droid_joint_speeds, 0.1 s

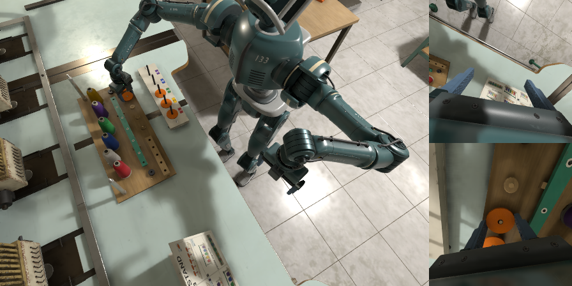R joints 77 66 -109 73 -86 59 -98, 447 -494 30, 0 0 -100, 97 26 0, 59. L joints 124 75 -97 112 108 -110 40, 362 359 386, 0 0 -100, 0 100 0, 110. Torso joints 475. Base. Camera 673 399 1068, -33 -32 -89, -74 68 3

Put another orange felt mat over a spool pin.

[0.02, 0.02, 0.00, 0.02, -0.01, 0.02, 0.00, 0.49, 0.00, 0.00, 0.00, 0.00, 0.00, 0.00, 0.00, 0.00, 0.000, 0.000, 0.000, 0.00]
